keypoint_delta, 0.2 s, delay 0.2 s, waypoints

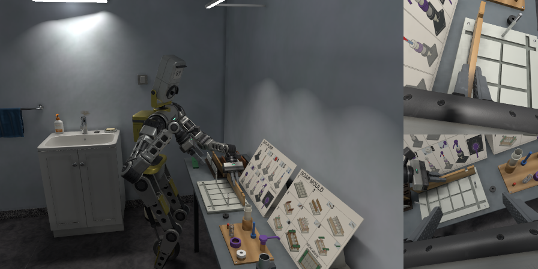R -2 541 1378, 64 77 4, 6 0 -100, 110. L 187 749 1520, 12 72 -68, -98 0 -17, 9. Base. Camera 1620, 0 29 96, 100 0 0

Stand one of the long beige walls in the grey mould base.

R499500500502499500501499500 L500508500509500502491500498 B500500500
